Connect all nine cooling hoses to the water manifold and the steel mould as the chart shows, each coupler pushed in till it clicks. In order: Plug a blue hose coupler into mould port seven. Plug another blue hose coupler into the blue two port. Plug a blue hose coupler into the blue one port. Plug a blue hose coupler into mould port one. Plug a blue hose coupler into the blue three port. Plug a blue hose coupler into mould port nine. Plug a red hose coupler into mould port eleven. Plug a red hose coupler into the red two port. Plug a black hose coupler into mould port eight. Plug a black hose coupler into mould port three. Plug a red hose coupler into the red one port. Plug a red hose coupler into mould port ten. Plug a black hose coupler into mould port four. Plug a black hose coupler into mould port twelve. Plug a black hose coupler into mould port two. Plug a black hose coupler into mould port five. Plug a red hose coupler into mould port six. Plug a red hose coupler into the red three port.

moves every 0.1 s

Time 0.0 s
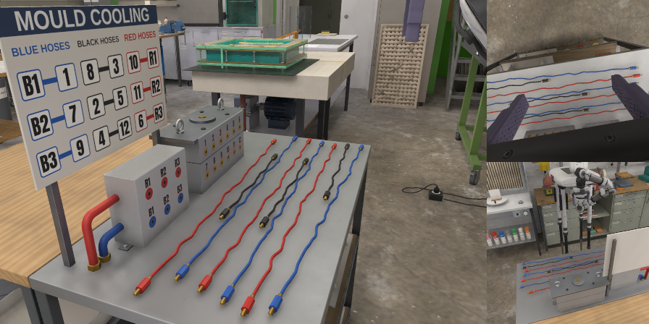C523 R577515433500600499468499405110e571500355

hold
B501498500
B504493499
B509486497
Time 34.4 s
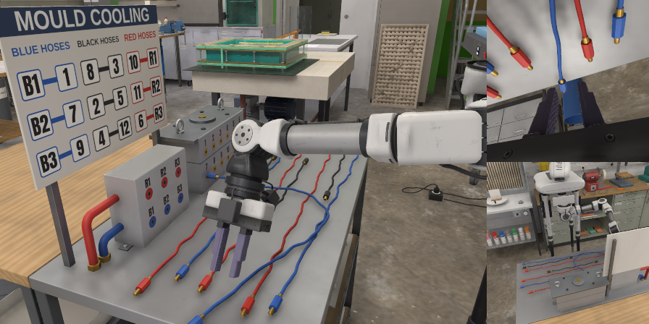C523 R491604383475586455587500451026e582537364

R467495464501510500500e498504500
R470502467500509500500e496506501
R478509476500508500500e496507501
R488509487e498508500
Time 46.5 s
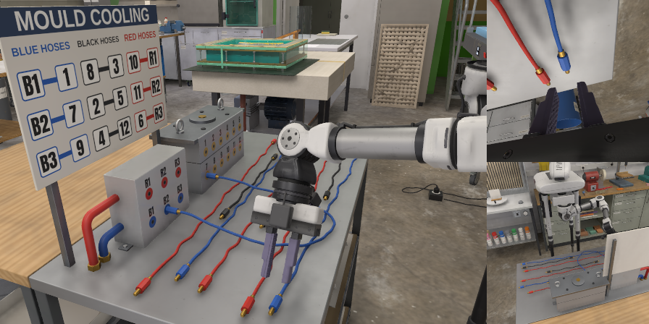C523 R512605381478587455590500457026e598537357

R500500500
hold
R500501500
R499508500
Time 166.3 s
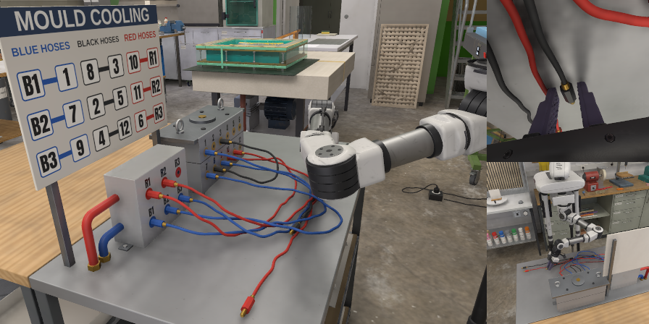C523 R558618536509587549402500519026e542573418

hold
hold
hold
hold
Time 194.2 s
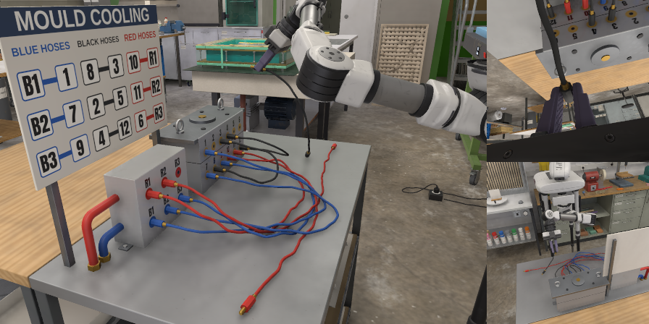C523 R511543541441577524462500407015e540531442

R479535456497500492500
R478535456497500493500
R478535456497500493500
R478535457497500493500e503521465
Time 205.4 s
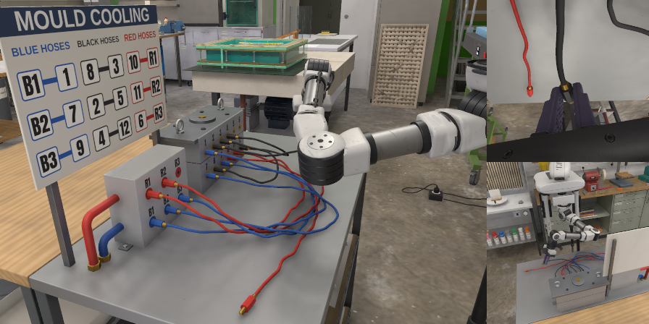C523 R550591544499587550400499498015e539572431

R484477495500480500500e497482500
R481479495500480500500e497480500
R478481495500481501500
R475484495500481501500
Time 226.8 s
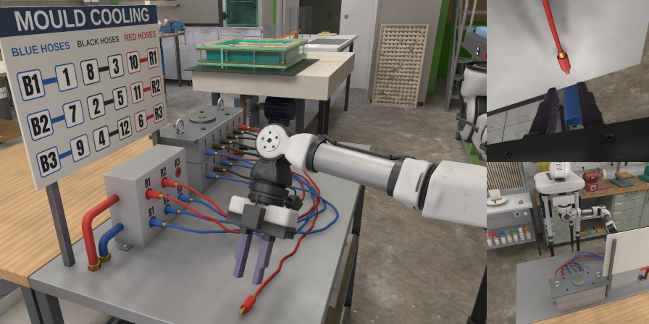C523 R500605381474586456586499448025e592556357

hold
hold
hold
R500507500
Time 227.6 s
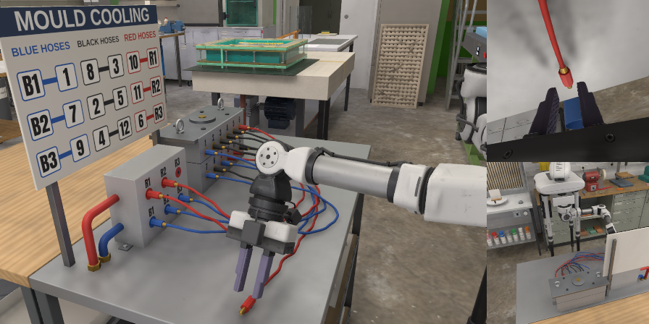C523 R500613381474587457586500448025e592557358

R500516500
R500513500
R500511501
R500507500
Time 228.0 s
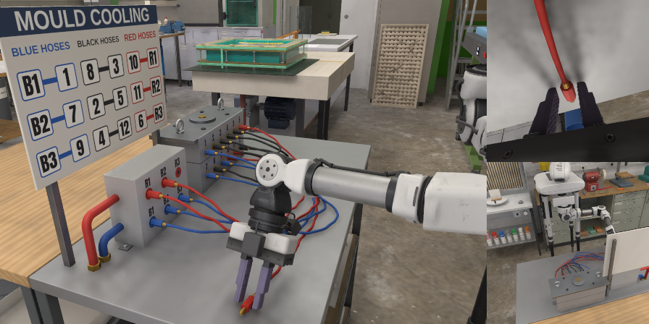C523 R500618381474587458586500448025e591559358

hold
hold
R500501500500500500475
hold
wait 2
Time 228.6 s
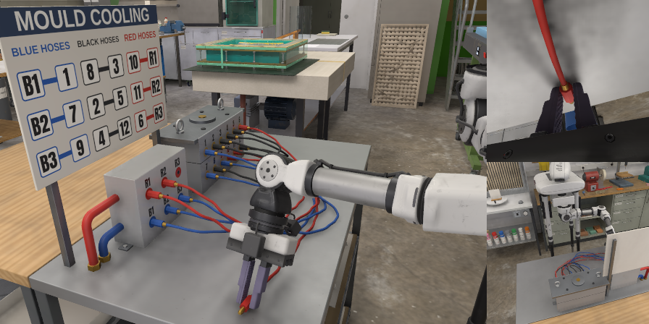C523 R500619381474587458586500448015e591560358

hold
hold
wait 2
R500488500500502500500
R500474502500505500500
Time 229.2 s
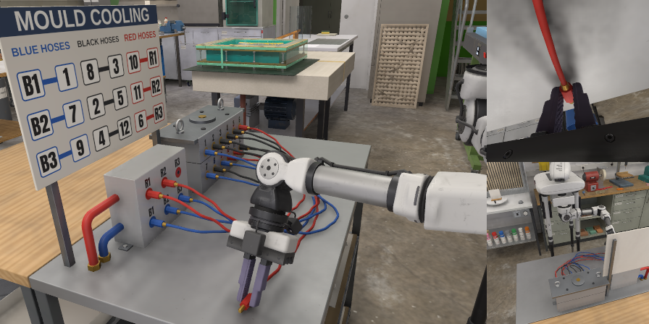C523 R500618381474587458585500448014e592559358

R499459504500511500500
R499454507501517500500e514475495
R498452511501520500500e514473496
R497453517500520500500e508476499
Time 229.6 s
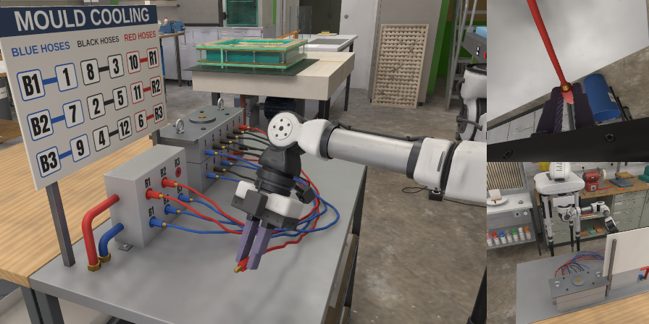C523 R500598385464587466570501429014e596550356

R494457524500520500500e501481502
R490461530500520500500
R487468536500520500500
R485475541500520500500
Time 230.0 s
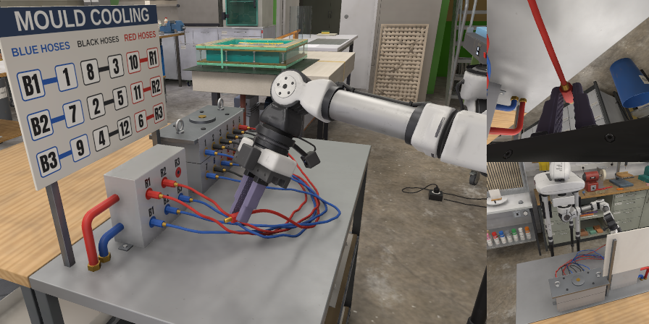C523 R497584396457587475550500414014e595543357

R482484544500520500500e478495510
R481490546500520500500e476498511
R480495548501520500500e474499513
R480498548501521500500e474501514
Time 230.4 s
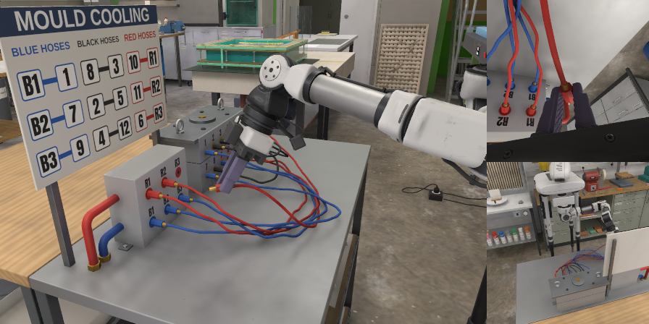C523 R488579417452587490521501402014e585542362

R481500548500521500500
R481500548500520501500
R481500549500520501500
R481501548500520500500e472504520
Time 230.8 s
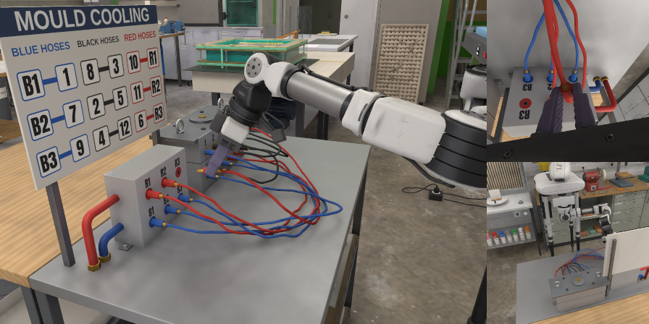C523 R482579434450587502495500400014e574544369

R481502548500520500500e472504522
R481504547501520500500e473506523
R479513543501517500500e475512522
R479522536500513500500e477513522
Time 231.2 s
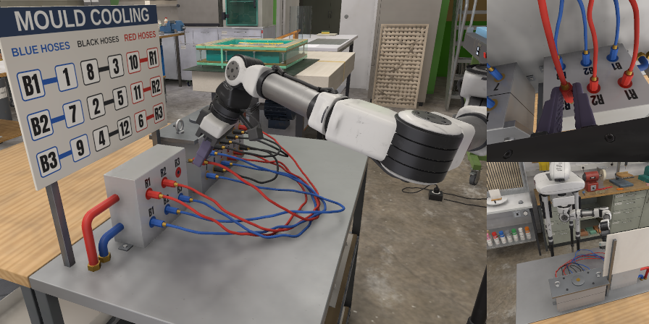C523 R474581453453587516469501405014e562546378

R482528523500508501500
R486528511
R492517503
R497507501
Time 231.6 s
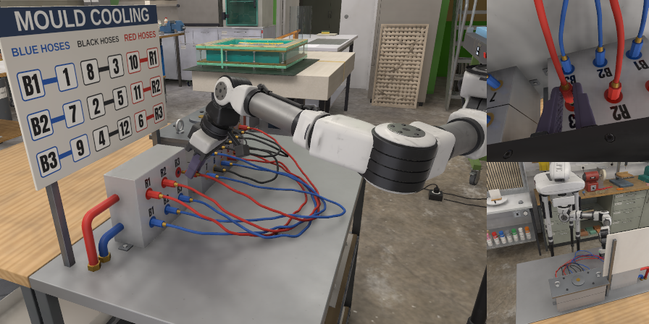C523 R468591459454586520462501408014e557552383

hold
hold
hold
R499500500
R497501501
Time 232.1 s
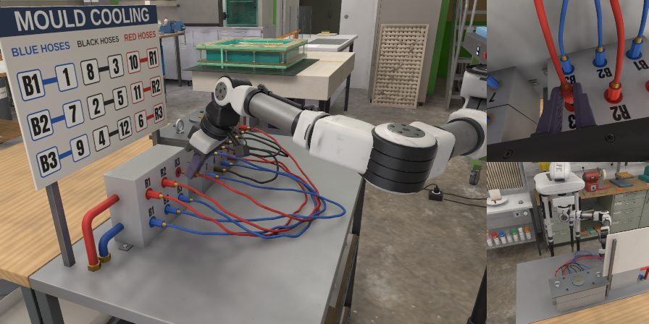C523 R468591459453586519462500407014e557553383

R495501502
R494501502
R494500502
R494500502
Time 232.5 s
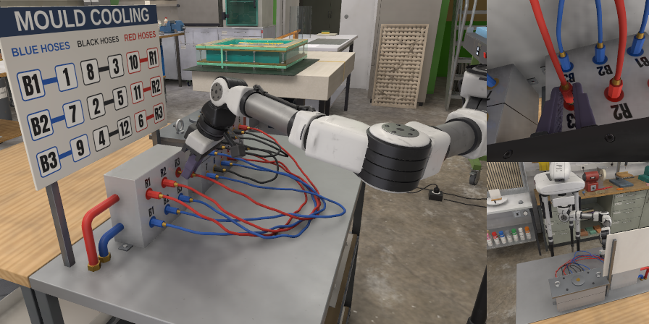C523 R465592460454586519462500407014e556553385

R494500502
R494500503
R493500503
R493500503
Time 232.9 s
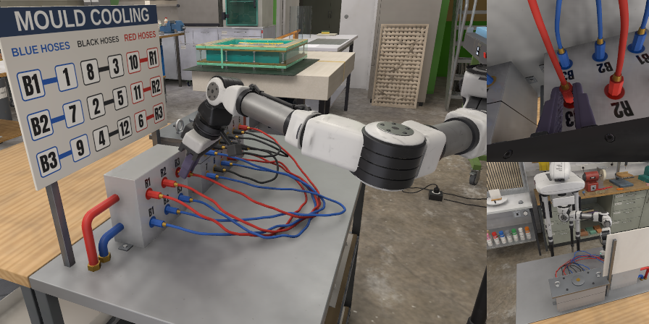C523 R464592461454587519462501407014e555553387

R492500503
R491500504
R490500504e496496506
R490500504e496496506
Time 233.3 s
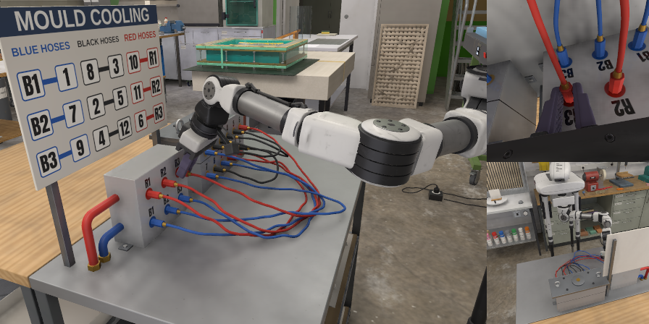C523 R463592461455587519462501407015e554552388

R488500505e496499506
R488500505e496502505
R499501500500500500500
R499501500501500502500
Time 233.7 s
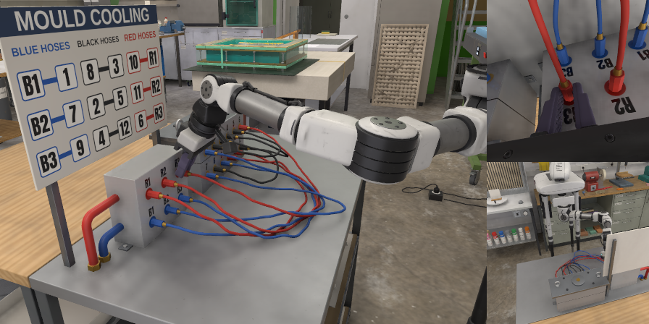C523 R462592462456588518462501407015e553552389

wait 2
R498501501500500500500
hold
R500500500
hold
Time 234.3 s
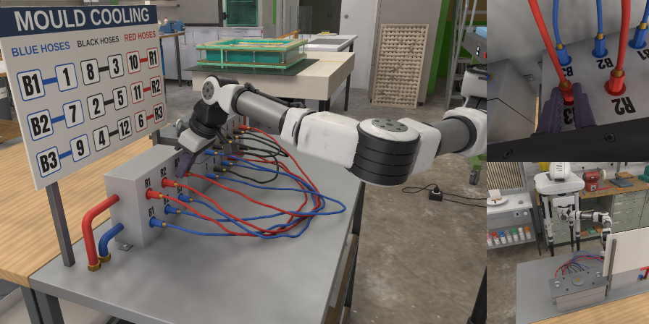C523 R462592462455587519462500407014e553552389

hold
hold
R500500500500500500515
R500500500500500500511
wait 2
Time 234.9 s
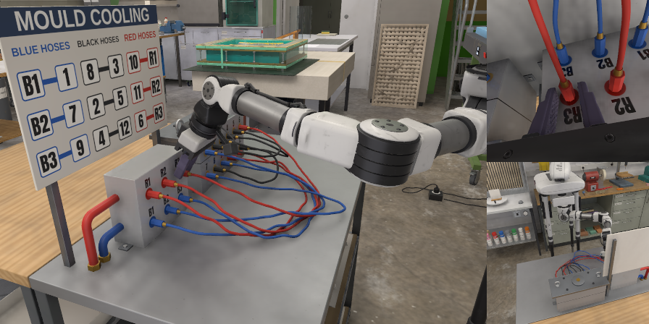C523 R462592462455587519462500407030e553552389

hold
R501494499
R503485499
R508471497
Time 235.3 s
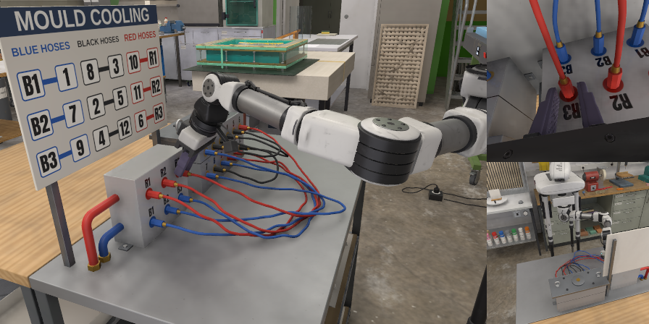C523 R462589461455587519462500407025e554551388

R512460495e507478494
R519456492
R526457490500500500540
R533465487500500500540
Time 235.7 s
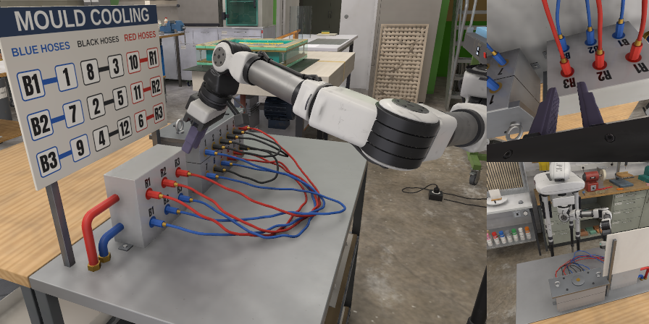C523 R470573458454587519462500407025e558543384

R539472485500500500540e524486477
R543479483500500500540e528490474
R545482482500500500536e530492474
R540487484e527496478
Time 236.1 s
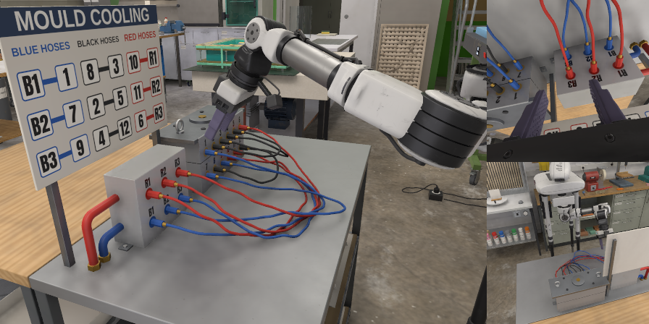C523 R484564453454587519463500407055e569539374

R531490488e522497483
R519495493e514498490
R508498497e506498496
R502500499e501501499
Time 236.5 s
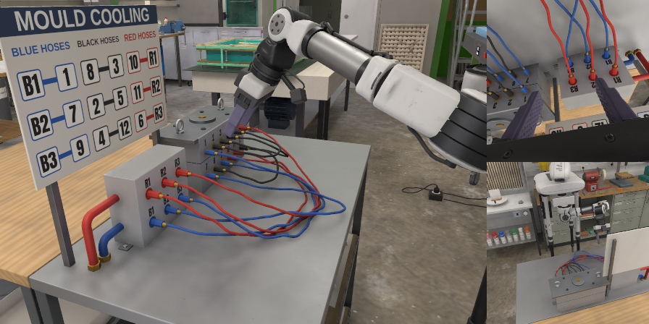C523 R495560448454587519463500407070e575538369

hold
hold
hold
hold
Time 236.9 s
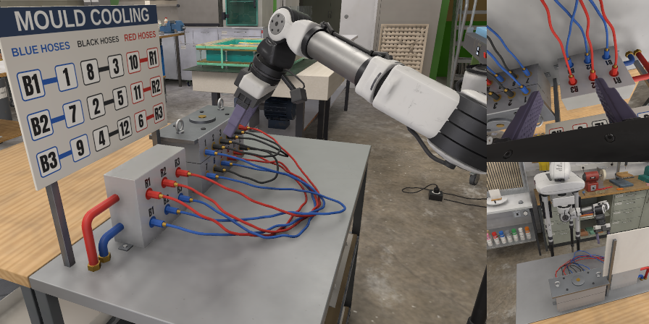C523 R495560448454587519463500407070e575538369

hold
hold
hold
hold
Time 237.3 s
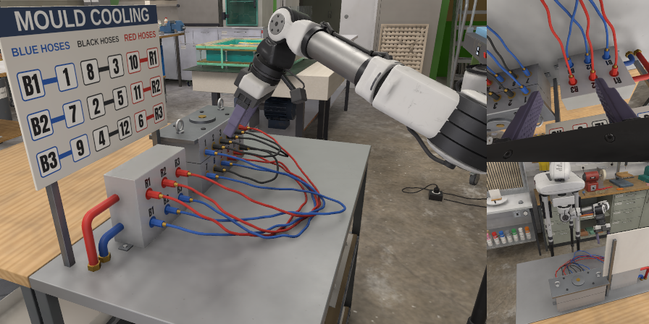C523 R495560448454587519463500407070e575538369

hold
hold
hold
hold
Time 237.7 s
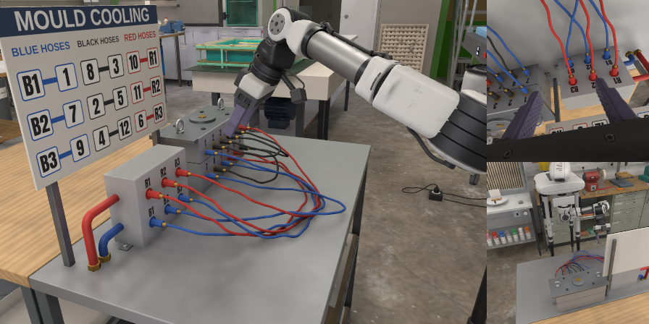C523 R495560448454587519463500407070e575538369

done
